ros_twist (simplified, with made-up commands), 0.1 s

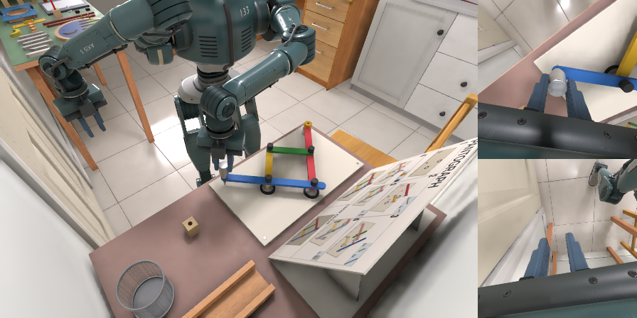R 209 -454 122, 0 0 -100, -37 93 0, 26. L 462 -154 86, 0 0 -100, 55 83 1, 26. Base. Camera 903 -300 634, -61 26 -75, 40 92 0

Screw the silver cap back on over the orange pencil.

right_twist: {linear: {x: 0.000, y: 0.000, z: 0.000}, angular: {x: 0.00, y: 0.00, z: 0.00}}
right_gripper: {position: 0.026}
left_twist: {linear: {x: 0.000, y: 0.000, z: 0.000}, angular: {x: 0.01, y: 0.02, z: -2.08}}
left_gripper: {position: 0.000}
cmd_vel: {linear: {x: 0.000, y: 0.000}, angular: {z: 0.00}}
